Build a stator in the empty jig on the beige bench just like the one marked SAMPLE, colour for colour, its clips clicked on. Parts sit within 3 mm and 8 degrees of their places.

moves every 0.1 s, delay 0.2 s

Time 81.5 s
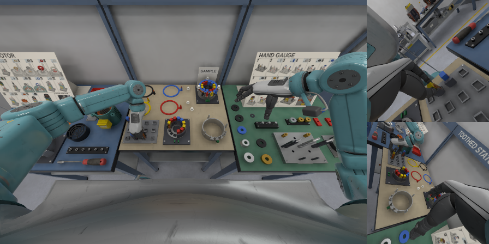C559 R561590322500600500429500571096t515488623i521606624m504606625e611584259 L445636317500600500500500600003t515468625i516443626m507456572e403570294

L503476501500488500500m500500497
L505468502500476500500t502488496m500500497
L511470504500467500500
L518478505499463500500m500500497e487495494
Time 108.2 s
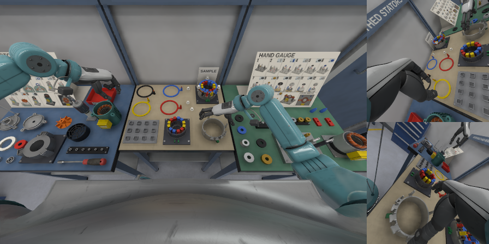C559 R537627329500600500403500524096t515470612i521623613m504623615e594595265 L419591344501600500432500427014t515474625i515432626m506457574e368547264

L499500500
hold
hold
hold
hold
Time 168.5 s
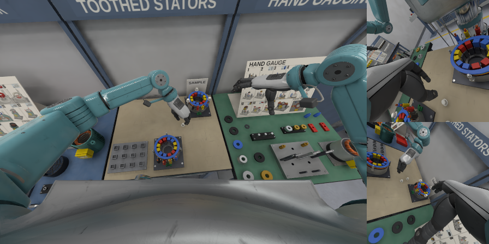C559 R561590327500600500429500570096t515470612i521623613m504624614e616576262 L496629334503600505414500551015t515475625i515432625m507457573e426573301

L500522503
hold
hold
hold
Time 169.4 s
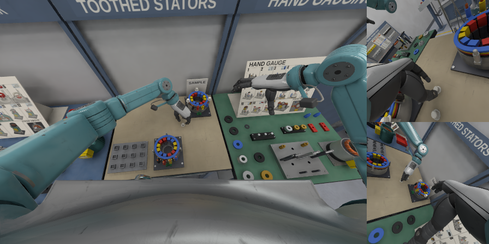C559 R561590327500600500429500570096t515470612i521623613m504624614e616576262 L496642338500600500409500542015t515475625i515432625m507457574e432576300

hold
L501506500
L501513501
L501516501
L501514501
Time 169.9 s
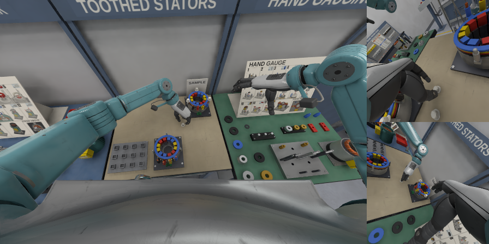C559 R561590327500600500429500570096t515470612i521623613m504624614e616576262 L497644338500600500409500542015t515475625i515432625m507457574e434577299

L500509500
hold
hold
hold
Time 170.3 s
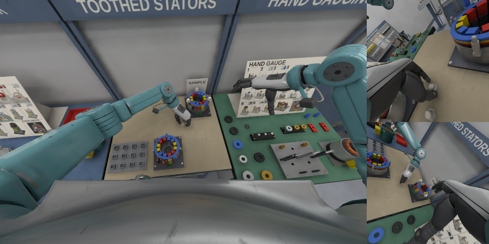C559 R561590327500600500429500570096t515470612i521623613m504624614e616576262 L497649338500600500409500542015t515475625i515432625m507457574e437578299

Lt500494500i500504501
hold
Lt500494500i501505500
Lt500494500i501507500
Lt500495500i501507500
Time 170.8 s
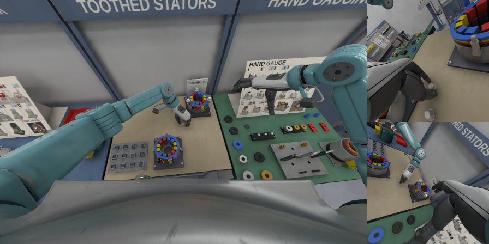C559 R561590327500600500429500570096t515470612i521623613m504624614e616576262 L497649338500600500409500542009t515470625i515435626m507457574e437578299

Lt499495500i500506500
Lt500498499i500503499
Lt501494498i501506498m500500499
Lt501491497i501509497m500500497
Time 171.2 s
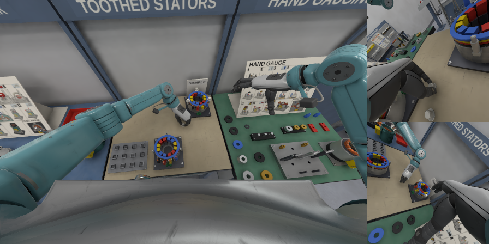C559 R561590327500600500429500570096t515470612i521623613m504624614e616576262 L497649338500600500409500542003t515466625i516440626m507457574e436578299

hold
L500497500t500491497i501509497m500500497
L500492500m500500497
L498477498m500500497
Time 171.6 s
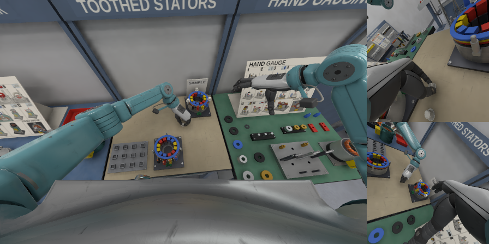C559 R561590327500600500429500570096t515470612i521623613m504624614e616576262 L497649338500600500409500542002t515466625i516441626m507457571e436578299

L494456493e467487506
L485449482t501491498m500500497
L474458466
L466473454
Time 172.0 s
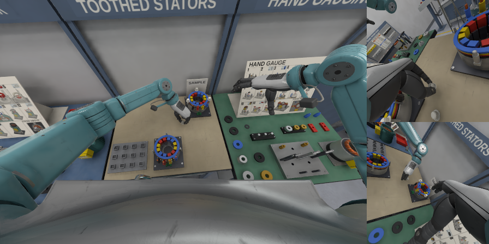C559 R561590327500600500429500570096t515470612i521623613m504624614e616576261 L495636336500600501409500542002t515466624i516441626m507457568e423574300

L461486449m500500497
L459493447
L459496446e448493466
L461499448t502491497m500499498
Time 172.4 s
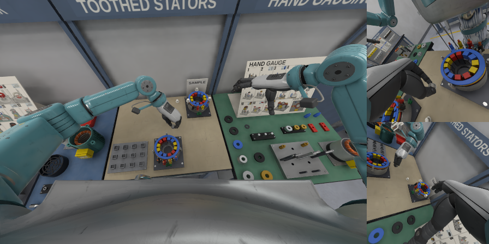C559 R561590327500600500429500570096t515470612i521623613m504624614e616576261 L481625317500600501409499542002t515466625i516441626m507456565e399573289

L464503452
L474505465
L487503483
hold
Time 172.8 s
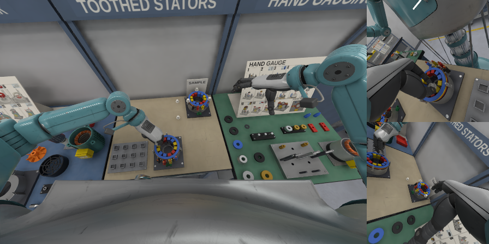C559 R561590327500600500429500570096t515470612i521623613m504624614e616576262 L465625297500600501409500542002t516466624i516441626m507455563e382569275

hold
hold
L500504501498500499500
L499508502497500498500
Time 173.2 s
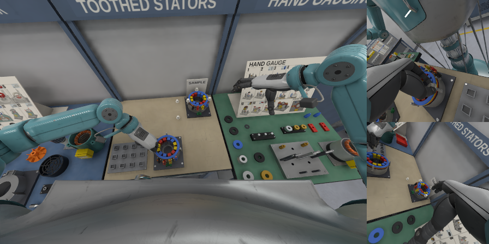C559 R561590327500600500429500570096t515470612i521623613m504624614e616576261 L463626294500600500409500542002t516466624i516441626m507455563e381569274

L499509501498500498500
L500508500
L500506500
hold
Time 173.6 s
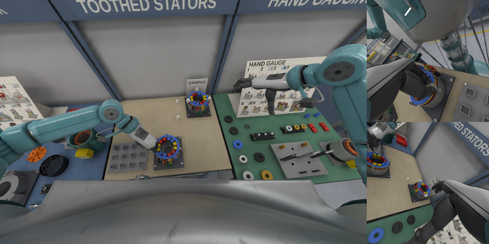C559 R561590327500600500429500570096t515470612i521623613m504624614e616576261 L463629295502600498409503542002t516466624i516441626m507455563e381571273

hold
hold
L500504500t500487496i502513496
L500509500t501485495i503515495
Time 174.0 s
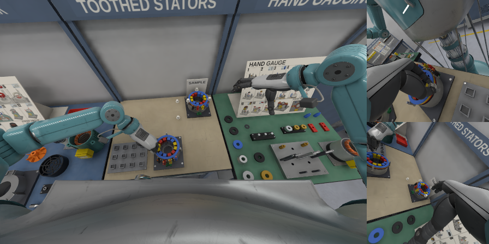C559 R561590327500600500429500570096t515470612i521623613m504624614e616576262 L463630295502600498409503542002t516465624i516441626m507455563e382571273

L500512500
L500514499501500501500
L500514499
L499513499
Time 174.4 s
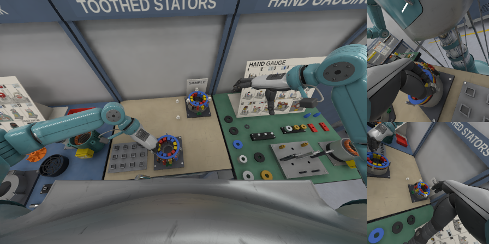C559 R561590327500600500429500570096t515470612i521623613m504624614e616576262 L464631295503600498409503542002t516465624i517441625m507455563e382572274

L498509500
L498504500
L499499499
L499495499
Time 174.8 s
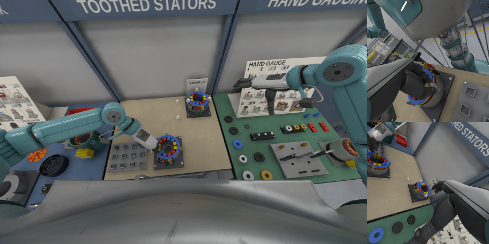C559 R561590327500600500429500570096t515470612i521623613m504624614e616576262 L463631295502600499409502542002t516466624i517442625m507455563e382571274

L500495500
Li502515494
hold
L499499500
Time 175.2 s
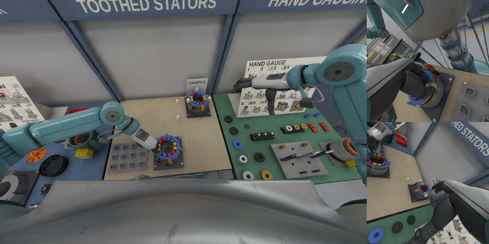C559 R561589327500600500429500570096t515470612i521623613m504624614e616576262 L463630295502600499409502542002t516465624i517441626m507455563e382571273

hold
Lt500493498i500508498
L500501500t500501500i500501500
Li500499500
L500501500t500502500i500499500
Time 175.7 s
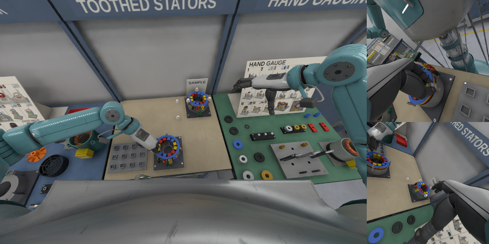C559 R561590327500600500429500570096t515470612i521623613m504624614e616576262 L463630295502600499409502542003t516465624i516440626m507455563e382571273

L500497500t500501500i500498500
L500493500t500502500i500497500
L504489509500498500500t500507500i500493500m500501504
L511487524500496500500m500501506
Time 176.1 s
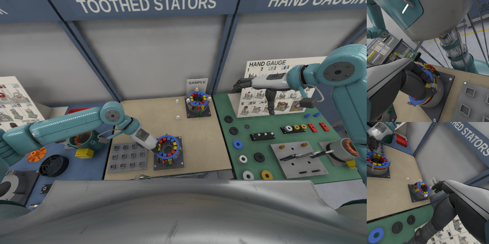C559 R561590327500600500429500570096t515470612i521623613m504624614e616576262 L463629295502600499409502542006t516468624i516438626m507455563e381571273

L519489539500494500500i499496499m499499507
L523496548500493501500m499500506
L525501553500492501500m499500506e532503531
L526502554501491501500m500500502e535501530
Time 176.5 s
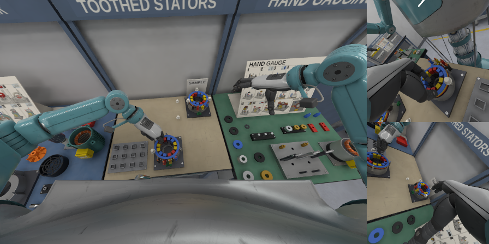C559 R561590327500600500429500570096t515470612i521623613m504624614e616576262 L470625309502600498406502535015t516474624i516432625m506456570e389572282

L526503554501491500500m500500502e537501527
L526504554501491500500m500500502
L525509553502491501500m500500502
L524516551502491501500
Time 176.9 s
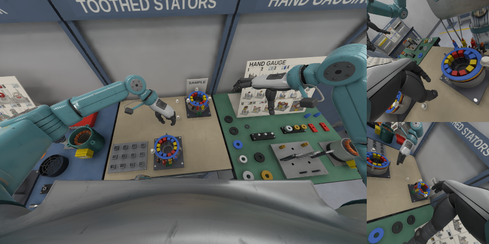C559 R561589327500600500429500570096t515470612i521623613m504624614e616576262 L481626332501600498403502522015t516474624i516432625m506456573e406572294

L519528542502492501500
L512542527502493501500
L506539513501494501500
L502521505501497500500
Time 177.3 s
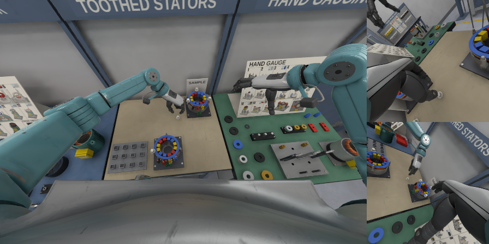C559 R561589327500600500429500570096t515470612i521623613m504624614e616576262 L489637349500600499401500511015t516474624i516432625m506456574e425574300

L500506502
hold
hold
L499507500
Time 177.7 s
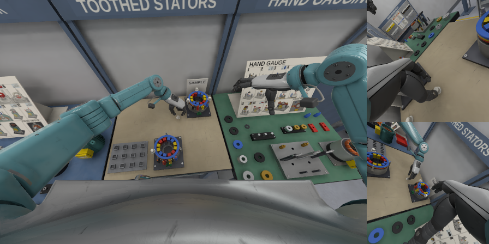C559 R561589327500600500429500570096t515470612i521623613m504624614e616576262 L490642351500600500400500509015t516474624i516432625m506456574e428576299

L499513501
L500516501
L500514501
L500509501
